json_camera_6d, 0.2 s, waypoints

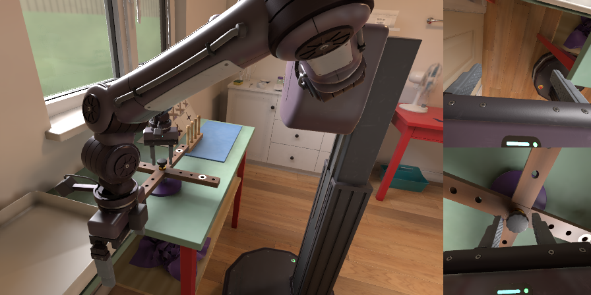R -209 48 899, -7 89 45, -97 4 -22, 46. L -184 201 492, -6 89 45, 16 -44 88, 110. Base. Camera 568, 7 -89 -45
{"right": {"position": [-0.209, 0.048, 0.899], "rotation": [0.216, 0.454, -0.864, -0.974, 0.039, -0.222], "gripper": 0.046}, "left": {"position": [-0.184, 0.201, 0.492], "rotation": [-0.985, -0.130, 0.116, 0.162, -0.438, 0.884], "gripper": 0.110}, "base": [0.000, 0.000, 0.000]}

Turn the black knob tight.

{"right": {"position": [-0.209, 0.047, 0.899], "rotation": [0.596, 0.399, -0.697, -0.800, 0.224, -0.556], "gripper": 0.046}, "left": {"position": [-0.184, 0.201, 0.492], "rotation": [-0.985, -0.131, 0.115, 0.162, -0.437, 0.885], "gripper": 0.110}, "base": [0.000, 0.000, 0.000]}
